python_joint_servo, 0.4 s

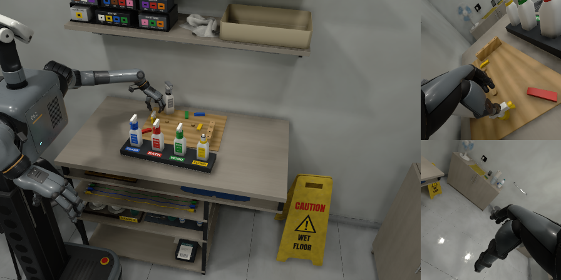R joints -32 78 67 135 92 -89 28, 390 -410 1328, 0 0 -100, 100 0 0, 96, tips 17 -13 122, 29 106 123, 6 107 125, -18 107 121. L joints -29 53 30 81 86 -55 -46, 308 692 922, 1 0 -100, -100 4 -1, 38, tips 17 -19 124, 26 -74 125, 6 -74 125, -13 -40 66. Torso joints 797. Base. Camera 858 -987 2051, -11 79 -61, 99 16 4
right.servo_j([-0.555, 1.363, 1.166, 2.355, 1.612, -1.547, 0.493])
right.gripper.move(0.096)
right.move_thumb(0.017, -0.013, 0.122)
right.move_index(0.029, 0.106, 0.123)
right.move_middle(0.006, 0.107, 0.125)
right.move_ring(-0.018, 0.107, 0.121)
left.servo_j([-0.503, 0.922, 0.531, 1.406, 1.500, -0.959, -0.807])
left.gripper.move(0.038)
left.move_thumb(0.017, -0.019, 0.124)
left.move_index(0.026, -0.074, 0.125)
left.move_middle(0.006, -0.074, 0.125)
left.move_ring(-0.013, -0.040, 0.066)
torso.move(0.797)
base.move(0.000, 0.000, 0.000)

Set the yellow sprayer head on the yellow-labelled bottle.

right.servo_j([-0.555, 1.362, 1.166, 2.355, 1.611, -1.548, 0.492])
left.servo_j([-0.486, 0.917, 0.543, 1.316, 1.520, -0.964, -0.876])
left.gripper.move(0.039)
left.move_middle(0.006, -0.075, 0.124)
left.move_ring(-0.013, -0.041, 0.066)
